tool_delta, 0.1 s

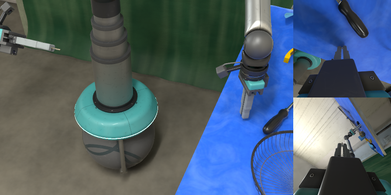R -270 613 856, 93 0 -36, 27 67 70, 6. L 258 799 790, 0 100 -1, 15 -1 -99, 6. Camera 823, -1 68 73, 100 2 0

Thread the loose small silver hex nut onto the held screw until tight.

R500500500500500500494 L497499463503495498494
